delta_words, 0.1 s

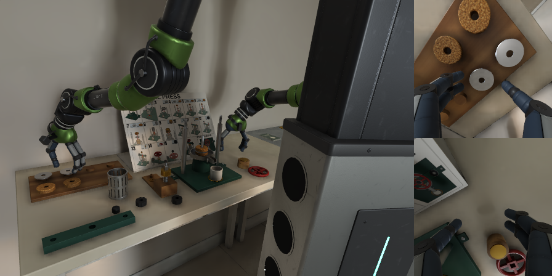R 139 365 999, -4 99 13, 96 0 26, 76, tips 0 -47 146, 12 46 147, -12 46 147. L -447 380 745, 0 100 0, -97 0 26, 66, tips 0 42 145, 12 -41 147, -12 -41 147. Base. Camera 1242, 2 31 95, 100 -8 0

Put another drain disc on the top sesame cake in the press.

R right 0 tipaway 0 open 1t500500500i500501500m500501500 L right 1 down 13 away 1 close 23t500488500i500512500m500512500 B500500500
